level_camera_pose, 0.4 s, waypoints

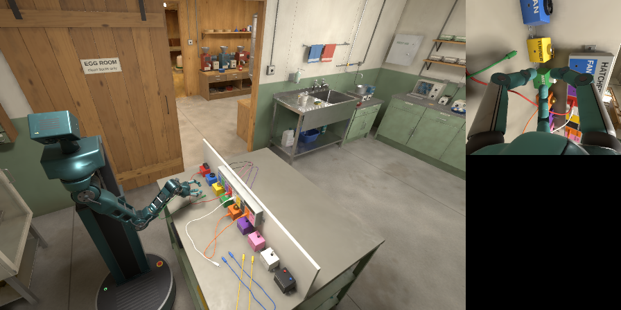R -193 958 1020, 70 45 55, 67 -69 -28, 27, tips 0 -22 153, 19 11 153, -19 11 152. Base. Camera 1943, 2 56 83, 100 -3 0
R452740505570545555567431472027t500500500i500500500m500500500 B500500500

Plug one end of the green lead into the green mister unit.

R445756503561558554579459454028t500499500
